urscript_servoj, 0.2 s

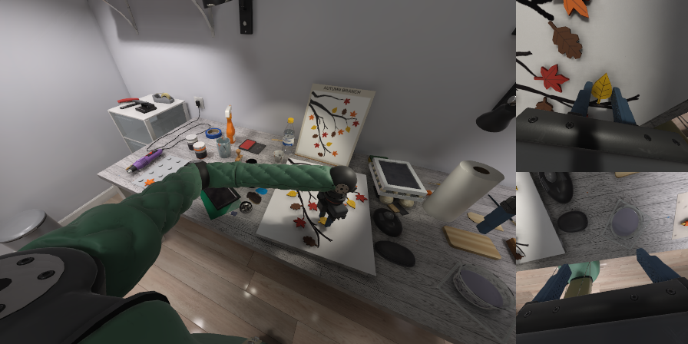R joints 125 83 -117 133 98 -93 50, 523 -424 1040, 0 0 -100, 0 -100 0, 110. L joints 62 23 -78 114 66 -100 30, 604 -69 807, 0 0 -100, -83 -56 0, 33. Torso joints 630. Base. Head 21 41. Camera 140 25 1397, 70 27 -66, 35 -93 -1
servoj([2.1876, 1.4441, -2.0476, 2.3228, 1.7083, -1.6192, 0.8671]) # right
rq_move(0) # right
servoj([1.0766, 0.4097, -1.3535, 1.9882, 1.1530, -1.7455, 0.5188]) # left
rq_move(180) # left
set_torso([0.630])
set_base([0.000, 0.000, 0.0000])
set_head([0.3626, 0.7100])

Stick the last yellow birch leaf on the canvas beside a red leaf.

servoj([1.0693, 0.4105, -1.3638, 1.9850, 1.1336, -1.7383, 0.5164]) # left
rq_move(253) # left
